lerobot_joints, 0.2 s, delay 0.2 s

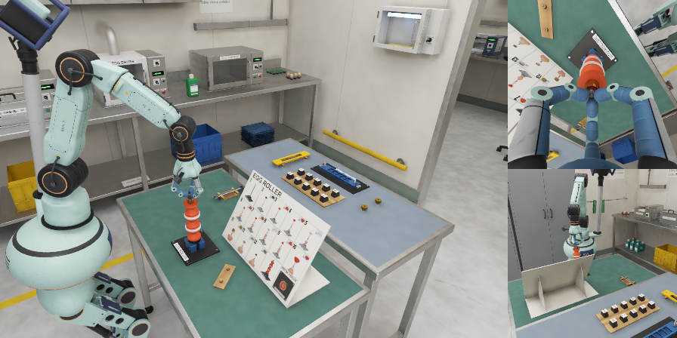R joints 34 7 115 6 51 -144, 326 -225 242, 0 -1 -100, -28 96 -1, 8, tips 0 -14 132, 10 6 132, -9 5 132. Torso joints 262. Base. Camera -50 -1179 902, 49 72 -48, 83 -56 1
{"j1.pos": 34.4, "j2.pos": 6.5, "j3.pos": 115.2, "j4.pos": 6.0, "j5.pos": 50.9, "j6.pos": -144.4, "grip.pos": 5, "thumb_x.pos": 0.0, "thumb_y.pos": -13.5, "thumb_z.pos": 131.6, "index_x.pos": 10.3, "index_y.pos": 5.6, "index_z.pos": 131.9, "middle_x.pos": -9.1, "middle_y.pos": 5.0, "middle_z.pos": 132.0, "t1.pos": 262.2, "forward.pos": 0.0, "left.pos": 0.0, "turn_left.pos": 0.0}

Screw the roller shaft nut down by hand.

{"j1.pos": 34.5, "j2.pos": 6.6, "j3.pos": 115.3, "j4.pos": 6.2, "j5.pos": 50.8, "j6.pos": -96.1, "grip.pos": 0, "thumb_x.pos": 0.0, "thumb_y.pos": -11.8, "thumb_z.pos": 131.1, "index_x.pos": 6.6, "index_y.pos": 4.2, "index_z.pos": 130.0, "middle_x.pos": -5.5, "middle_y.pos": 2.9, "middle_z.pos": 129.3, "t1.pos": 262.1, "forward.pos": -0.1, "left.pos": 0.0, "turn_left.pos": 0.0}
